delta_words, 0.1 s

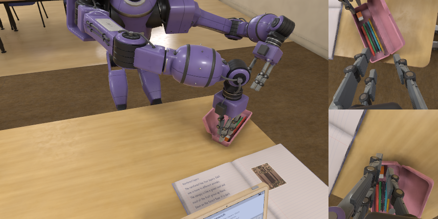R 227 606 636, 0 100 0, -67 0 74, 16. L 371 524 849, -42 84 -36, -64 1 77, 45. Camera 672, 1 62 78, 100 -1 0

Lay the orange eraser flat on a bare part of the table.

R right 4 away 5 tipaway 0 L left 1 tipaway 0
